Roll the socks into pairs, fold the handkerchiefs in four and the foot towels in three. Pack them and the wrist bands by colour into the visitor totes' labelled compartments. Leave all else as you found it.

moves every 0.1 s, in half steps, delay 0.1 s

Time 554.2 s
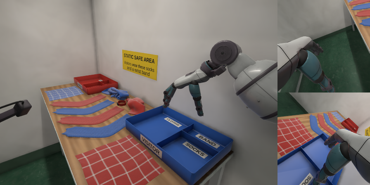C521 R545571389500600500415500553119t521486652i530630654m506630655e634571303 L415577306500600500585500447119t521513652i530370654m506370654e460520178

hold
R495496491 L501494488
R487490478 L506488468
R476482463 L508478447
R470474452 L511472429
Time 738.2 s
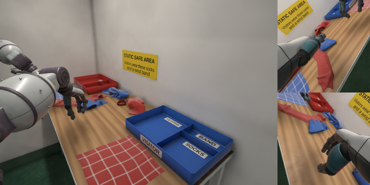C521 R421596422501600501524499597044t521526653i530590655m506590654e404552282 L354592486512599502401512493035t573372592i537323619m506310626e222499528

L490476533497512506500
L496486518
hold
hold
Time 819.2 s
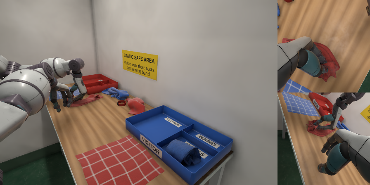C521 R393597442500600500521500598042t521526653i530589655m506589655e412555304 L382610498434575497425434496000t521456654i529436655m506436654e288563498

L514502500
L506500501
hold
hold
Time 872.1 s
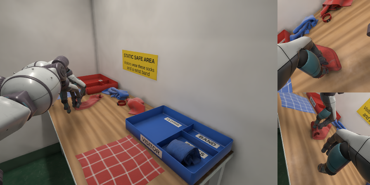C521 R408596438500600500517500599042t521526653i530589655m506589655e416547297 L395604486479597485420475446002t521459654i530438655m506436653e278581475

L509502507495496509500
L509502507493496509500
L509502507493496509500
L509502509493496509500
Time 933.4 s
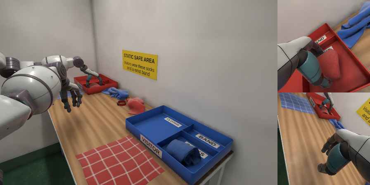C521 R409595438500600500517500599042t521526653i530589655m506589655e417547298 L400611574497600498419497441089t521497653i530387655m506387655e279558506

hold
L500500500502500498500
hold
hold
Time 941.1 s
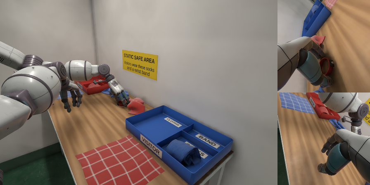C521 R409595438500600500517500599042t521526653i530589655m506589655e417547298 L470615498527594520434503575082t521493653i530391655m506391654e332551485

hold
Lt500497500i500503500m500503500
Lt500493500i500507500m500507500
Lt500490500i500509500m500509500
Lt500489500i500511500m500510500
Lt500489500i500511500m500511500
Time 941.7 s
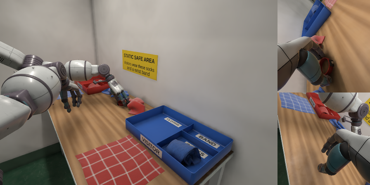C521 R409595438500600500517500599042t521526653i530589655m506589655e417547298 L469615498527594520434503575067t521486653i530398655m506399654e332551485

Lt501500500i500501500m500500501
Lt501496500i500503500m500501500
Lt501492499i500506499m500502499
Lt501491499i500507499
Lt501491499i500508499m500503500
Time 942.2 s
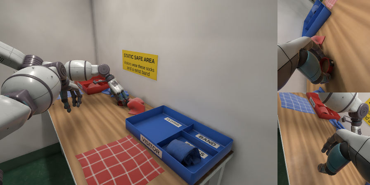C521 R409595438500600500517500599042t521526653i530589655m506589655e417547298 L470615498528594520434504575055t521480653i530403654m506405654e332551485

Lm500503500
hold
Lt501491499
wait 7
L498480500
L496456500
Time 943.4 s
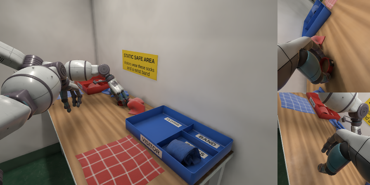C521 R409595438500600500517500599042t521526653i530589655m506589655e417547298 L469614498527594520434504575055t521479653i530404654m506405654e331551486

L494430501500500498500e482488530
L489422505
L477428519
L468438532
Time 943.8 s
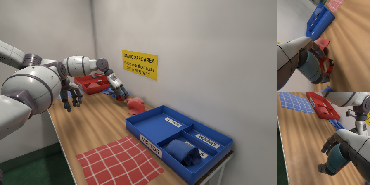C521 R409595438500600500517499599042t521526653i530589655m506589655e417547298 L468600499528594520434504575055t521479653i530404654m506406654e327549492

L456454551
L448466566
L442476576
L442478576
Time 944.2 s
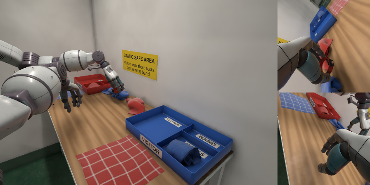C521 R409595438500600500517500599042t521526653i530589655m506589655e417547298 L458591510528594520434504575055t521479653i530404654m506406654e318547500

L442482576
L442486576
L442492578
L444496580
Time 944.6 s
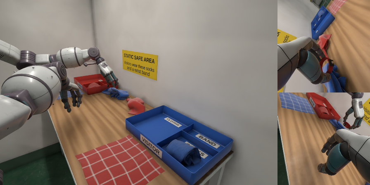C521 R409595438500600500517499599042t521526653i530589655m506589655e417547298 L446587526529594520434504575055t521479653i530404654m506406654e309545507

L444502582
L444506582
L446508582
L446510582e475480523
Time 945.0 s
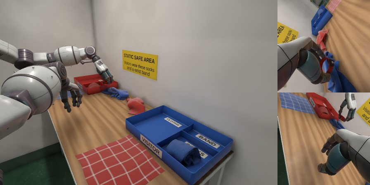C521 R409595438500600500517500599042t521526653i530589655m506589655e417547298 L434588543529594520434504575055t521479653i530404654m506406654e302543511

L446510582e477480523
L446508582
L444510580
L446506580
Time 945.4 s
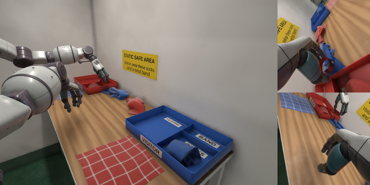C521 R409595438500600500517500599042t521526653i530589655m506589655e417547298 L423590560528594520434504575055t521479653i530404654m506406654e297540516

L451506573
L456508563
L466506550
L477502538
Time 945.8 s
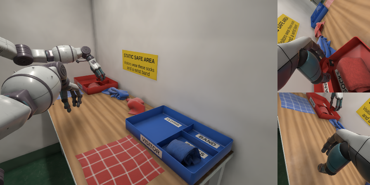C521 R409595438500600500517500599042t521526653i530589655m506589655e417547298 L413591575529594519434505575055t521479653i530404654m506406654e297536518

L488502519
hold
hold
L500500500
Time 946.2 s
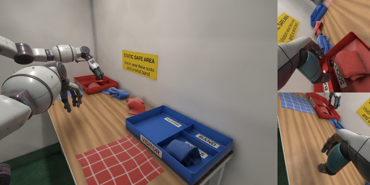C521 R409595438500600500517500599042t521526653i530589655m506589655e417547298 L411591578528594520434504575055t521479653i530404654m506406654e297535519

B501500500
B510500500
B525501500
R506504503500500500500 L506504503500500502500 B539501501
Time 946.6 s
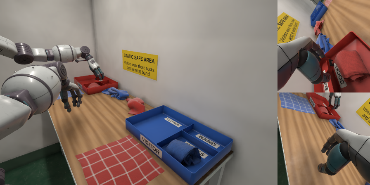C521 R410594439501600501517499599042t521526653i530589655m506589655e420547300 L412590579529594520434504575055t521479653i530404654m506406654e300535521

R511508507 B545501501
B542501500
B528501500
hold
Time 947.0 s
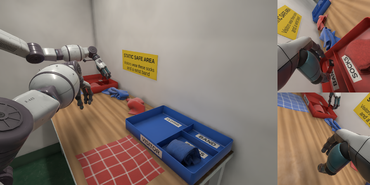C521 R426596451500600500517500599042t521526653i530589655m506589655e434547310 L428593591527594520434504575055t521479653i530404654m506406654e314535531

hold
hold
hold
hold
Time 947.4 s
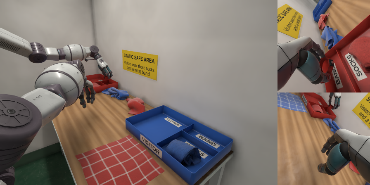C521 R424594450501600501517499599042t521526653i530589655m506589655e433547310 L426590590528594520434504575055t521479653i530404654m506406654e313535531

hold
hold
hold
hold
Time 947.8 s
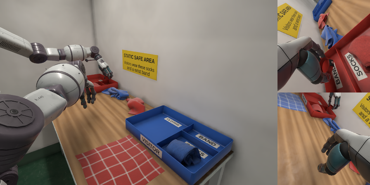C521 R426595451500600500517499599042t521526653i530589655m506589655e433547310 L427592591528594520434504575055t521479653i530404654m506406654e313535531

hold
L505508505
L509516507
L511528507
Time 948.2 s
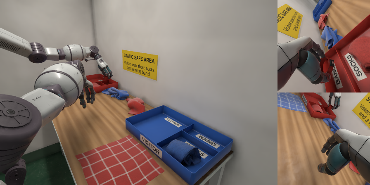C521 R425595450501600501517499599042t521526653i530589655m506589655e433547310 L427592591528594520434504575054t521479653i530404654m506407654e315535531

L509538507
L509544507
L507546507
L505546505
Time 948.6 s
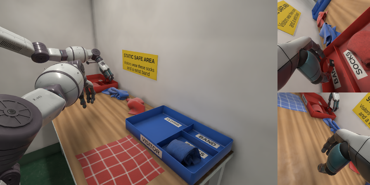C521 R425595450501600501517499599042t521526653i530589655m506589655e433547310 L429600593528594520434504575054t521479653i530404654m506407654e322534528

L504546502
L500536500
L500524500
hold
